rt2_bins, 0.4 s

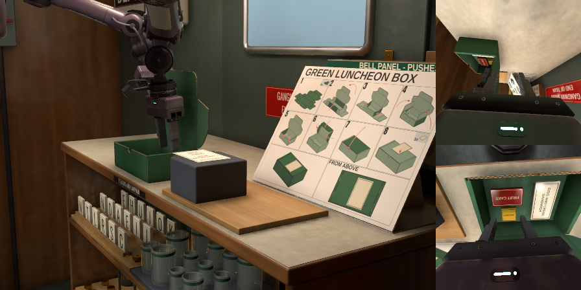R 501 -45 924, 10 0 -99, -3 100 0, 51. L 597 169 1006, 0 -70 -72, 100 -1 0, 43. Base. Camera -71 -1217 1161, 51 84 -18, 85 -52 0

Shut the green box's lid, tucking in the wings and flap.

0 121 116 142 126 132 211 119 127 116 125 128 128 128 154 128 128 128
